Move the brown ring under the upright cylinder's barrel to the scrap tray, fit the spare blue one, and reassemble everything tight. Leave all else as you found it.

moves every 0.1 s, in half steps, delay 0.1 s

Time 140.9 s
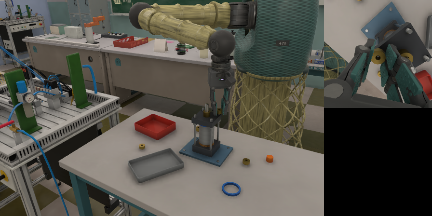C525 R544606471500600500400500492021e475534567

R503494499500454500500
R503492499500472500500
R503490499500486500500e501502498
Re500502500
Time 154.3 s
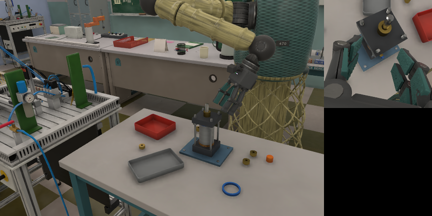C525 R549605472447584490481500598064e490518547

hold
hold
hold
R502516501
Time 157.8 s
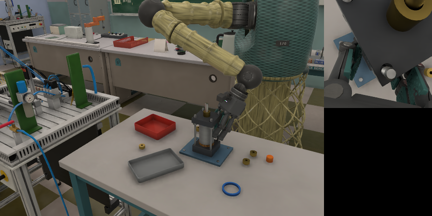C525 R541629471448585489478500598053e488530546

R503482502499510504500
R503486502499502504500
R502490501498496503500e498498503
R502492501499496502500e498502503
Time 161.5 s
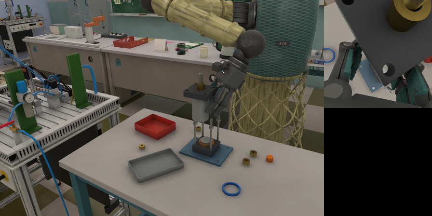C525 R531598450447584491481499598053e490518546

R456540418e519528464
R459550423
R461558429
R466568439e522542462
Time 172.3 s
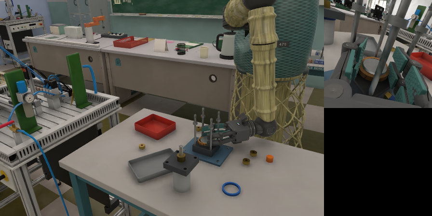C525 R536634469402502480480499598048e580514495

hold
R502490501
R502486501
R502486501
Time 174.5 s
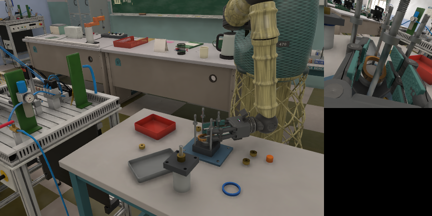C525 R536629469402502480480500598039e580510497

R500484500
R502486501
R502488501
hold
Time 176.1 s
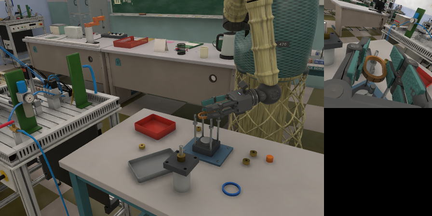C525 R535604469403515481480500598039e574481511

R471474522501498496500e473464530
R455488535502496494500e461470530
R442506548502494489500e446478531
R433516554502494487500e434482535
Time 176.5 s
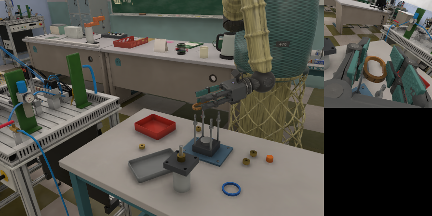C525 R529598474404520479479500598039e567472518

R430522559504494486500e428486537
R431524558504492486500e427488538
R431524558504492486500e425490542
R430526559504492486500e424492546
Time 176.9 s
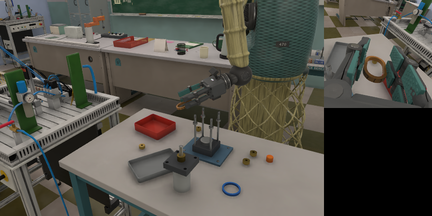C525 R514603486408530475473500596039e552469525

R431526558504492486500e425494549
R432530556504492486500e425498549
R432534556504492486500e425504549
R436540554504492486500e426510547
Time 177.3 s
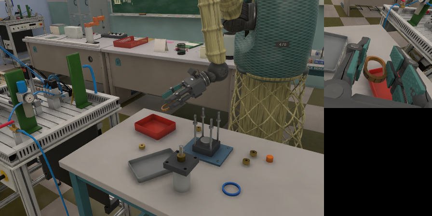C525 R497610500414541470467500594039e531468538

R440548552505492484500e427518543
R446554546506494487500e432526534
R461554534504494491500
R476552522503496492500
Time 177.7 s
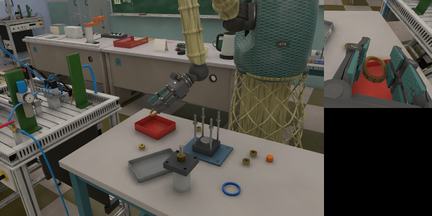C525 R486619510420550467462500592039e520472544

R487540513503498495500
R494530506
R499520502
R501514503
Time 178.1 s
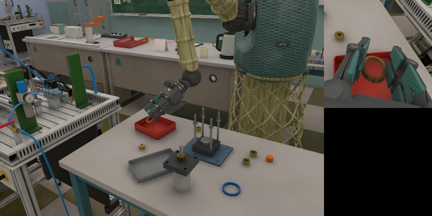C525 R482629513423554466460500592039e513479544

hold
R500500500
hold
hold
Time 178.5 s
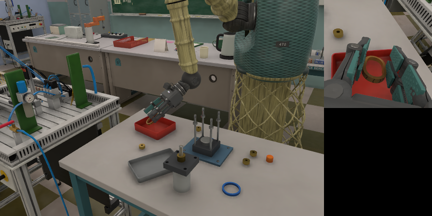C525 R481631513423554466460500592039e513481543

R503514499
R503528499
R500536500e481536490
R500536500e481538490
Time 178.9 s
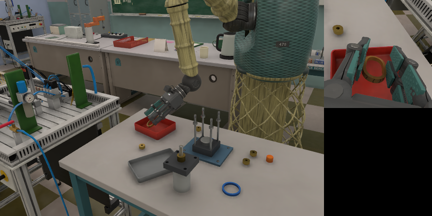C525 R482635513423554466460499592039e512484541

R502532501e489532488
R503524499e493524488
R503516499e496516492
R500510500500500500515e495510497
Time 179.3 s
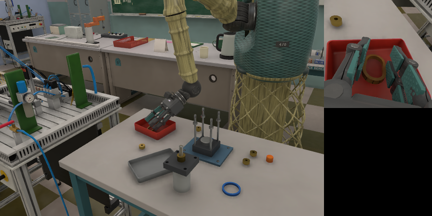C525 R482642513423554466460500592039e509492538

R499506502e498506499
R500502500500498500536e497502501
R498502499
R497502498
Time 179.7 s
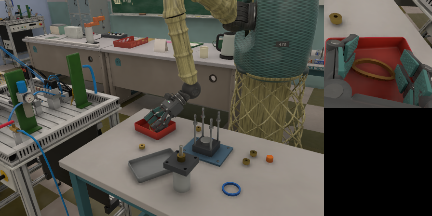C525 R481643513423554466459499591075e508493538

R497502498
hold
hold
hold
R502482501
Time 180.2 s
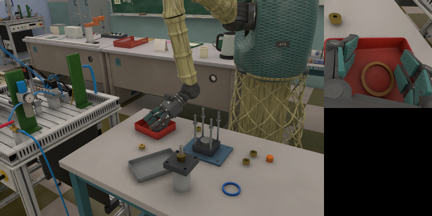C525 R481643513423554466459499591075e508493538

R500468500
R502464501
R502468501
R502478501
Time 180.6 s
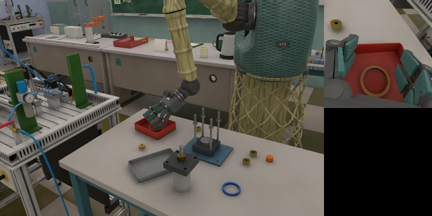C525 R481637513423554466459500591075e510486541

R500486500
R500492500
hold
hold
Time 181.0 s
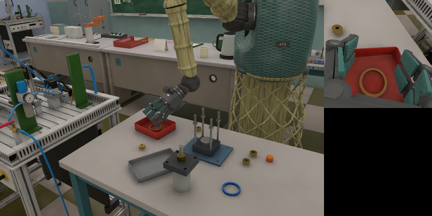C525 R481635513423554466459500591075e511484542

R501500498
hold
hold
R501480498
R502458497500502500497
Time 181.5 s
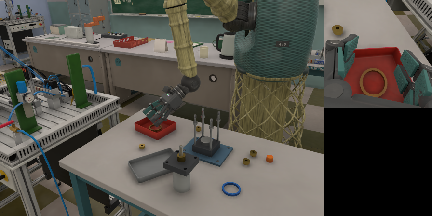C525 R481634513423554466459499591075e511484542

R509430489499502502500
R519410479498502503500e546422528
R530400458497504505500e564420518
R543404438497506508500e580430498
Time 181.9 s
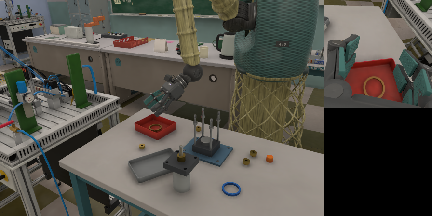C525 R484615507421552466461500592072e521467548

R554422421497508508500e590450475
R562442409497506508500e590470461
R565458401497506508500e588488450
R567470401497506508500e582502444
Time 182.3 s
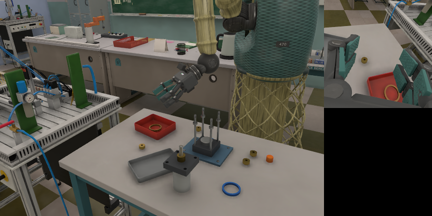C525 R497601489417546469466500594072e541460540

R570480397496506509500e577514441
R571488396496504509496e574524438
R571496396497504508500e572532437
R570502397497506508500e568538440
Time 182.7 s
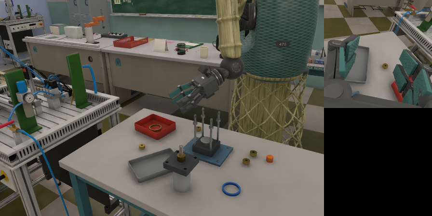C525 R510598469413541472469500595069e553463531

R571508398497506508500e564548439
R572514397497504508500e561556440
R570524397497504508500e559566439
R567534401497504508500e559576439
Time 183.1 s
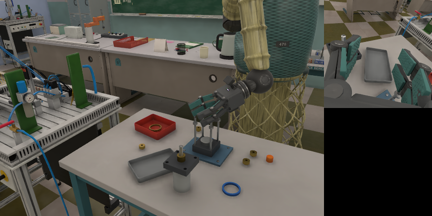C525 R527601444409534476475500597068e571476514

R565546404497504508500e556588436
R560560412498504511500e552600439
R551578426498504511500e546612441
R541592438497504508500e538618449
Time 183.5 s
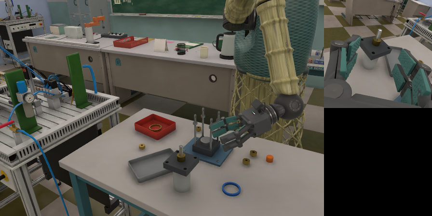C525 R539612427406529480479499598068e580492504

R527592458e529606459
R514582478498500503500e518586473
R505558492e508558484
R501538496e504536491
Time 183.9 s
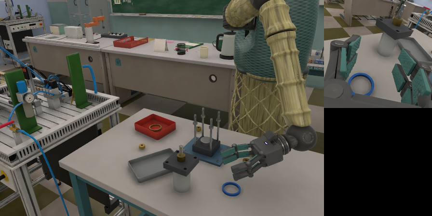C525 R545632418405525482481500598068e587518494

R498522499e502522494
R500516500e499514497
R500510500e497510498
hold
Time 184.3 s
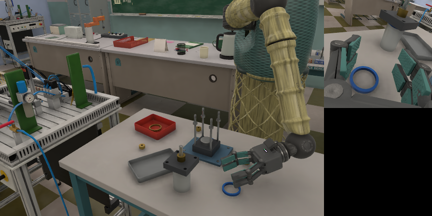C525 R545636418405525481481500598068e587521493

hold
hold
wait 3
R499500502
hold
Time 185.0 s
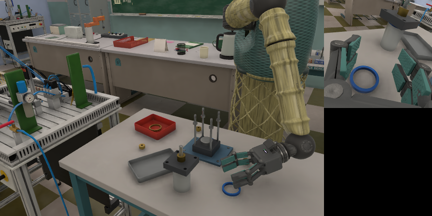C525 R545636418405525481481500598068e587521493

hold
R500498500
R501500498
R500512493
R502526487
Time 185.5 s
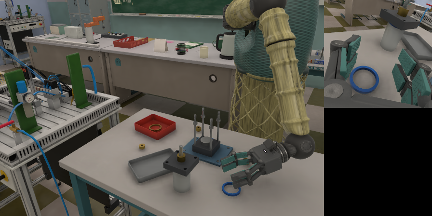C525 R545636418405525481481500598068e587521493

R502530487
R502528489
R502520497
R502512501500500500491
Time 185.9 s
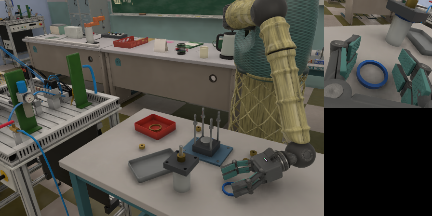C525 R545643415405525481481500598068e588529492

R502510501
R503508499
hold
hold
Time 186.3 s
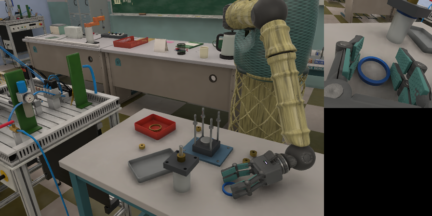C525 R545644415405525482481500598059e588530492

R502500501500500500495
hold
hold
hold
R503500499500500500497
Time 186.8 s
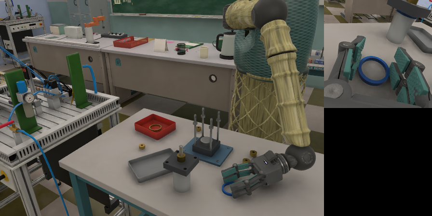C525 R545644415405525482481500598054e589530492

hold
hold
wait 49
R500500500500498500496
hold
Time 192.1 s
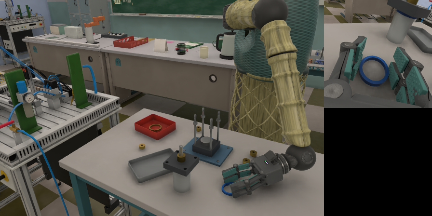C525 R545644415405524482481500598051e589530492

R502500501
hold
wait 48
R500500500500502500497
R500500500500502500497
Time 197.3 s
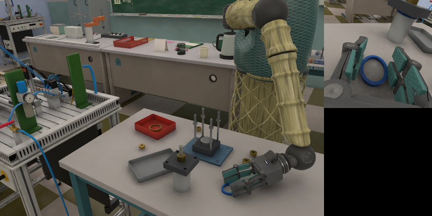C525 R545644415405524481480500598047e589530492

hold
hold
hold
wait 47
R500500500500500500496
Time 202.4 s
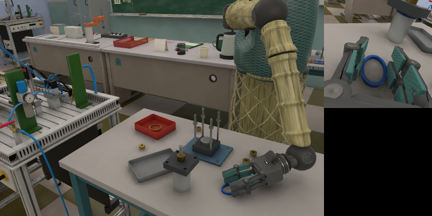C525 R545644415405524482481500598044e589530492

hold
hold
R502500501
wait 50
R500498500e489496502
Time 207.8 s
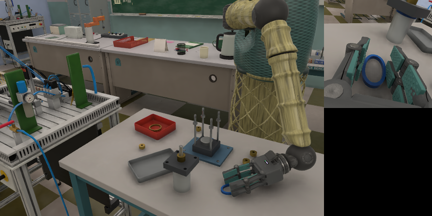C525 R545644415405524482481500598040e589530492

R500494500e492494502
R500490500
R501486498
R500484500
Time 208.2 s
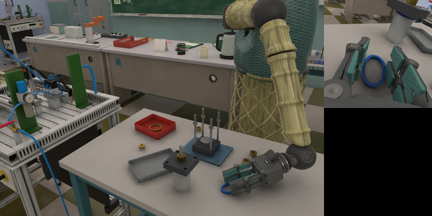C525 R545643415405524482481500598040e588530492

R499484502
R499484502
R500482500
R501482498
